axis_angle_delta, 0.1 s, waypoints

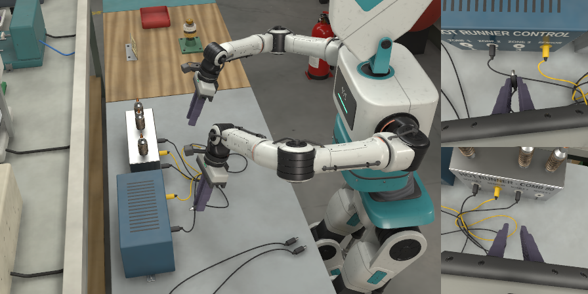R 579 -282 928, 34 4 -94, 10 -99 0, 29. L 573 88 875, 29 6 -95, 26 -96 2, 14. Base. Camera 590 1292 2052, -5 -78 -62, -100 8 -1

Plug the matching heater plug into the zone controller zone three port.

right position: 0.1 0.0 0.0; rotation: -0.54 -0.11 -0.83 0.5
left position: 4.1 -0.4 -1.5; rotation: 0.20 -0.22 -0.96 10.3; gripper: 0.0
base: 0.0 0.0 0.0
